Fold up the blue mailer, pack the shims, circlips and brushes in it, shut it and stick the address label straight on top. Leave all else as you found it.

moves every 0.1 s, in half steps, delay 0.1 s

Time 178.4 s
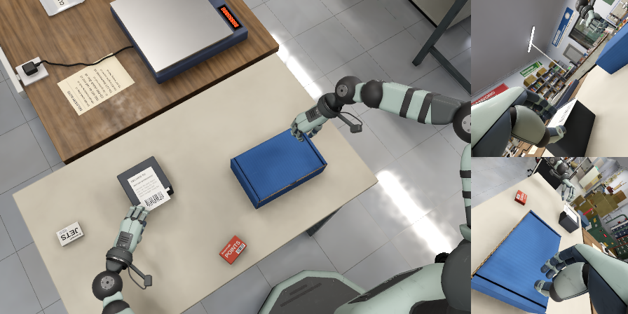C568 R553767378509600501405509469013t513527604i518552605m503553605r490554602e623687347 L441778319517574565481567428023t513478604i517442606m504442605r489442602e466726228

R507498504504496498500 Lt500501500
hold
hold
hold
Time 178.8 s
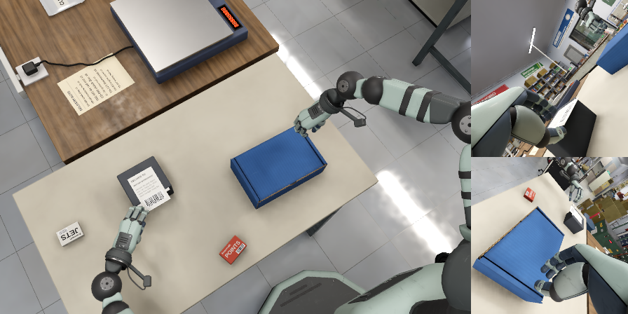C568 R554767380510599504407511465013t513527604i518552605m503553605r490554602e623686347 L441778319518574565481567428024t512479604i518442606m503442606r489442602e466726228

hold
L506496500
hold
hold
R503498500
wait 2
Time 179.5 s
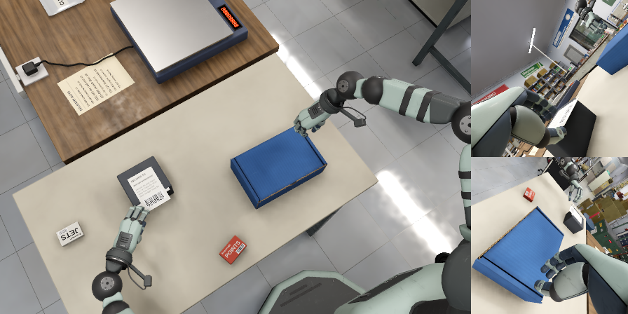C568 R554767380510599504407511466013t513527604i518552605m503553605r490554602e623686347 L441778319518574565481567428024t512479604i518442606m503442606r489442602e466726228

L511512509
L517524520
L518522531
L517512538
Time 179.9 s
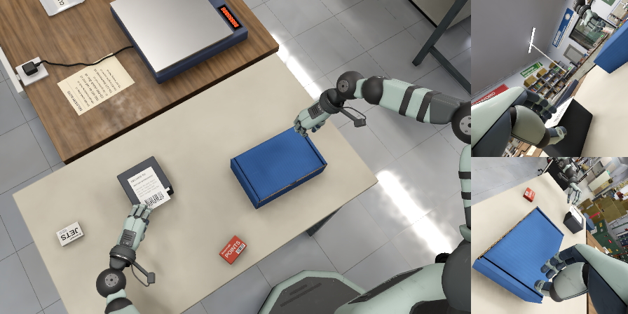C568 R554767380510599504407511466013t513527604i518552605m503553605r490554602e623686347 L443782323518574565481567428024t512479604i518442606m503442606r489442602e466729232

L516504540
L514502536
L509498521
L505496507
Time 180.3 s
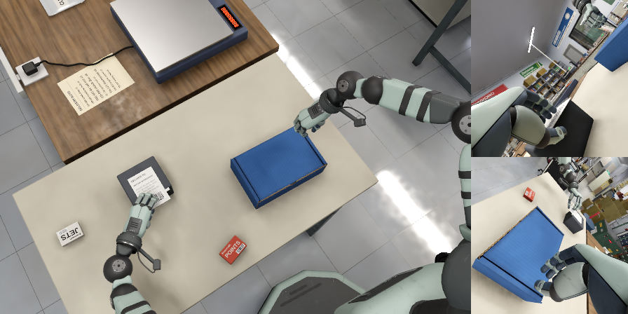C568 R554767380510599504407511466013t513527604i518552605m503553605r490554602e623686347 L445783330518574565481567428024t512479604i518442606m503442606r489442602e467730237

hold
hold
L504496498t500499500i500503499m500503499r500502500
L504494498t500495500i500507499m500506499r500506500
Li500506500
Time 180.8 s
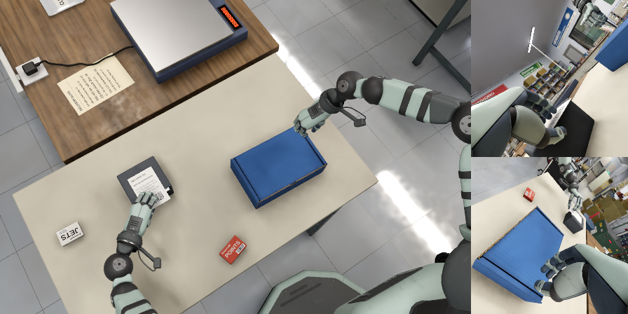C568 R554767380510599504407511466013t513527604i518552605m503553605r490554602e623686347 L445783330518574565481567428020t512478604i518445605m503445605r489444602e467730237

L503494500t500496500i500504500m500504500r500506500
L503492500t500496500i500504500m500504500r500506500
L504492498t500496500i500505500m500504500r500506500
L503494497t500496500m500504500r500506500
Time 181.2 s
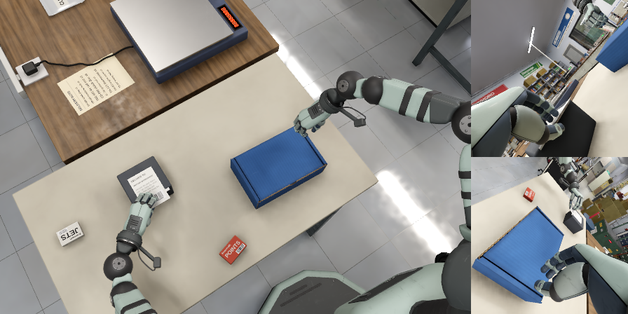C568 R554767380510599504407511466013t513527604i518552605m503553605r490554602e623686347 L445782331518574565481567428009t513472604i518451605m503450605r489452603e466729237

L503494497t500496500i500505500m500504500r500506500
L504494498t500496500m500504500r500503499
L504496498t500495500i500500499m500504500r500501499
Lt500499499i500501499r501502499
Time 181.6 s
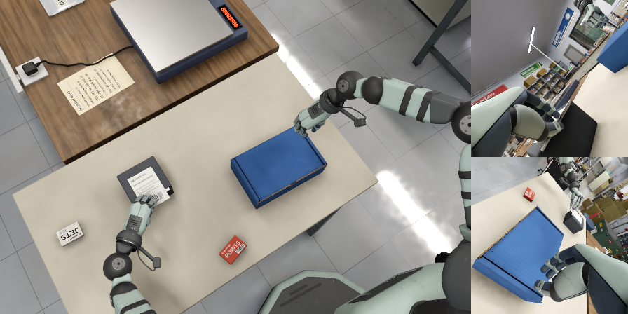C568 R554767380510599504407511466013t513527604i518552605m503553605r490554602e623686347 L445781330518574565481567429003t512470605i518453606m503455605r489455603e466728237

Lt501494498i500506499m500500499
L503498500t502489496i499509498m500502499
Lt502485495i499510496m500503498r500503499
hold
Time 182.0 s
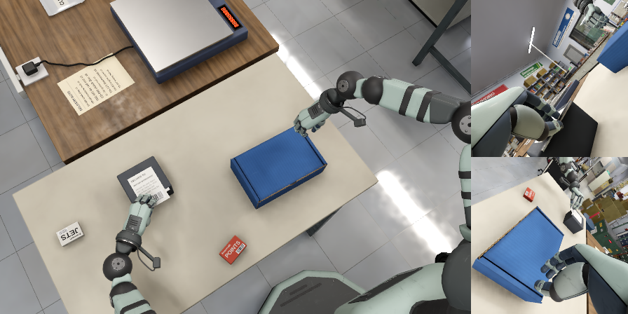C568 R554767380510599504407511466013t513527604i518552605m503553605r490554602e623686347 L445781330518574565481567429000t513468604i517455606m503456604r490456603e466728237

L504496498i500510496
L504494498r501503499
hold
hold
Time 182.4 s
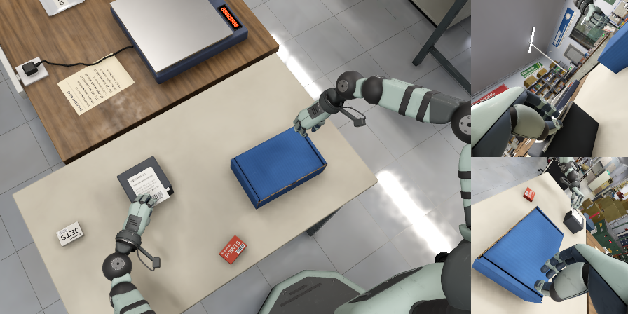C568 R554767380510599504407511466013t513527604i518552605m503553605r490554602e623686347 L445780330518574565481567429000t513467604i519454606m503457604r490457602e466728236

L506480500
L504460501
L504442501
L502430501e497468476
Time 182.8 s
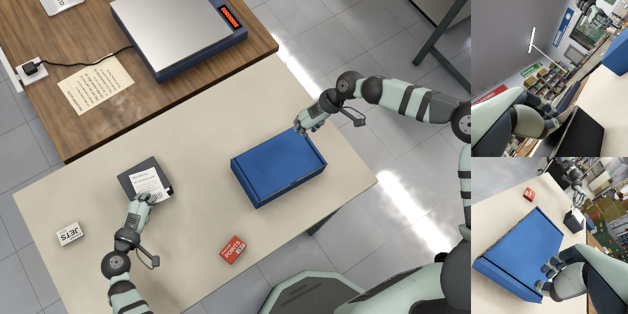C568 R554767380510599504407511466013t513527604i518552605m503553605r490554602e623686347 L445774331518574565481567428000t513464603i519457605m503456604r490458602e466723234

L500422506t501491497m501503499
L498418509t501492497m501504498
L498428506
L500446503
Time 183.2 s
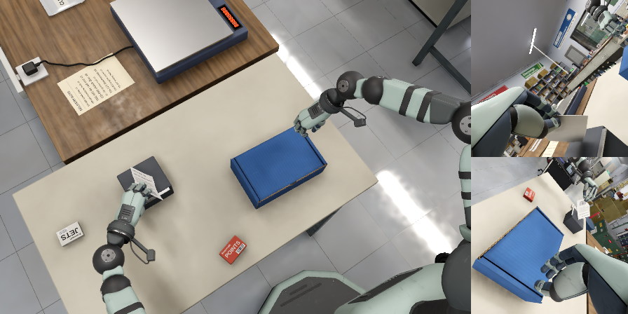C568 R554767380510599504407511466013t513527604i518552605m503553605r490554602e623686347 L444758332517574565481567428000t512464603i519457605m504456604r490459602e466716229

L502470501
hold
hold
hold
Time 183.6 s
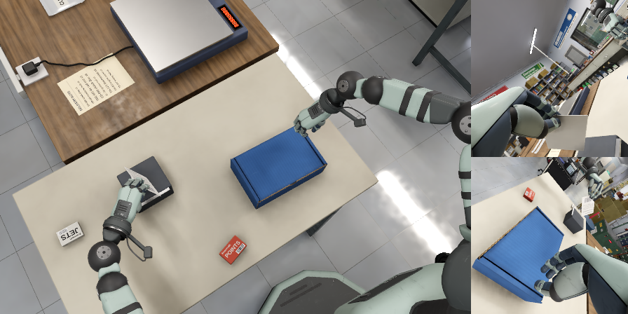C568 R554767380510599504407511466013t513527604i518552605m503553605r490554602e623686347 L444754332517574565481567428000t512464603i519457605m504456604r490459602e466715229

L523496507500494494500
L544496516499490489500t502492497m500505497
L564494526500484484500
L579492531500480479500
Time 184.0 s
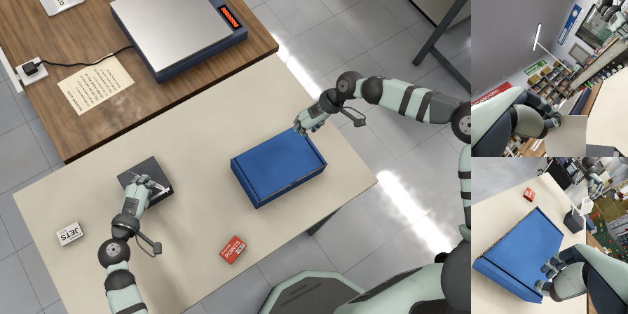C568 R554767380510599504407511466013t513527604i518552605m503553605r490554602e623686347 L452754336518573566492568427000t512464603i519457605m504456604r490459602e467714226

L586492534500478476500
L588494536500476476500
L588494536498476475500
L588494536498478475500
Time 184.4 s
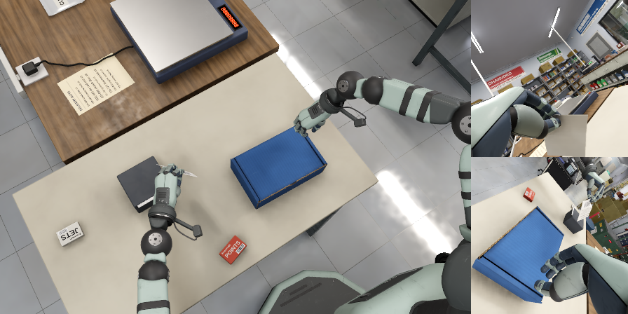C568 R554767380510599504407511466013t513527604i518552605m503553605r490554602e623686347 L470753344520570569517566427000t512464603i519457605m504456604r490459602e467712228

L588496538500478476500
L588496538500476476500e501492561
L587496537500476476500e504492569
L588496536500476476500e508490577
